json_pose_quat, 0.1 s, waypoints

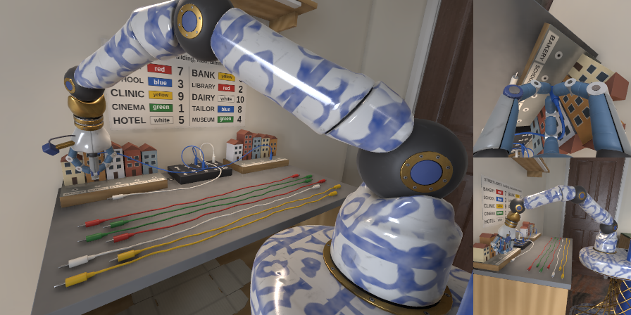R 651 344 70, 36 2 -93, 93 2 36, 7, tips 0 -10 140, 11 3 132, -12 4 132. Base. Camera -44 341 279, 80 -55 -25, -56 -83 4
{"arm": {"position": [0.651, 0.344, 0.070], "rotation": [0.127, 0.687, 0.703, 0.135], "gripper": 0.007, "thumb": [0.000, -0.010, 0.140], "index": [0.011, 0.003, 0.132], "middle": [-0.012, 0.004, 0.132]}, "base": [0.000, 0.000, 0.000]}

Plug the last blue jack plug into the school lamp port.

{"arm": {"position": [0.647, 0.344, 0.066], "rotation": [0.118, 0.689, 0.705, 0.119], "gripper": 0.000, "thumb": [0.000, -0.006, 0.138], "index": [-0.005, -0.002, 0.119], "middle": [0.004, -0.001, 0.120]}, "base": [0.000, 0.000, -0.001]}
